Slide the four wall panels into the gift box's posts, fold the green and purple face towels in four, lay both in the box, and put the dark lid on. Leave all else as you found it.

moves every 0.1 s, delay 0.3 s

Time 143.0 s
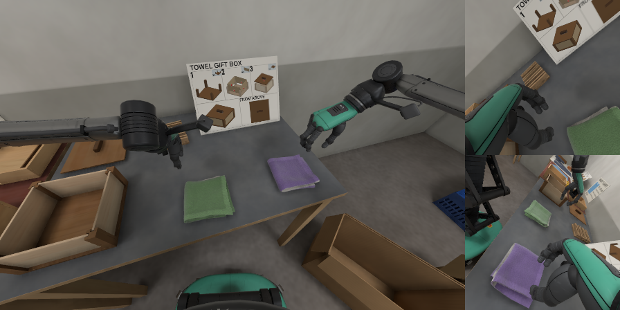C548 R566586337500600500401500486043t515518624i524576625m506576625r490540566l478539560e616537266 L458586324500600500528500404032t515476624i524430626m507430625r490459566l479461560e386528269 E497540

B506498516
B512496534
B518494550
B523492562
B526491569
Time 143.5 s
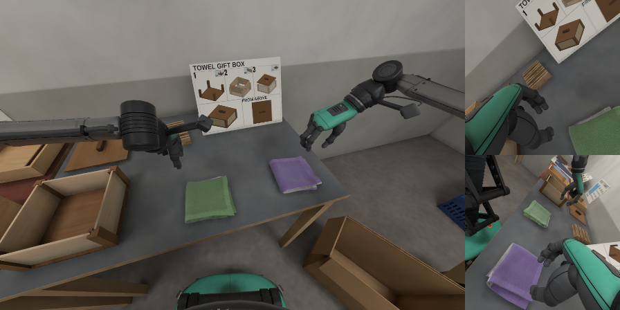C548 R566586338500600500401500486043t515518624i524576625m506576625r490540566l478539560e615537267 L458586324500600500528500404032t515476624i524430626m507430625r490459566l479461560e386528270 E497540

B527491571
B525492566
B520494556
B515495541
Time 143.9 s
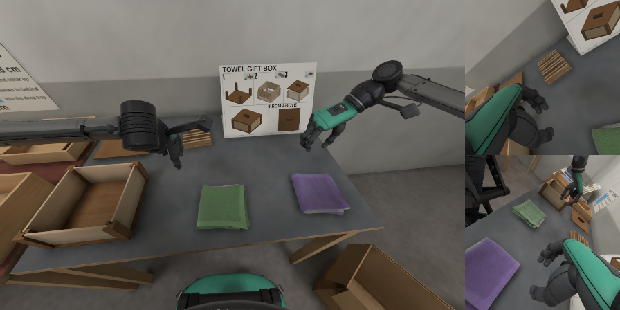C548 R566587337500600500401500486043t515518624i524576625m506576625r490540566l478539560e615537266 L458586324500600500528500404032t515476624i524430626m507430625r490459566l479461560e385528269 E497540

B508497523
hold
hold
hold
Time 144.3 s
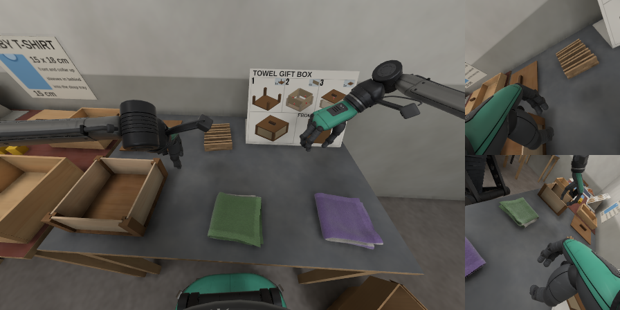C548 R566586337500600500401500485043t515518624i524576625m506576625r490540566l478539560e616537266 L458586324500600500528500404032t515476624i524430626m507430625r490459566l479461560e386528268 E497540

hold
hold
hold
hold
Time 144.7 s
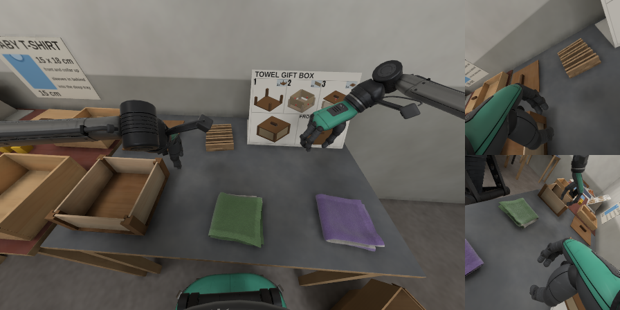C548 R566586338500600500401500486043t515518624i524576625m506576625r490540566l478539560e616537267 L458586324500600500528500404032t515476624i524430626m507430625r490459566l479461560e386528269 E497540

hold
R502500501500503502500 L503499497500504500500t500503500i500497499m500497500
R505500503500505505500 L507500494500508500500t500506500i500495499m500494500
R509501506500509509500 L511500491500514500500i500495500
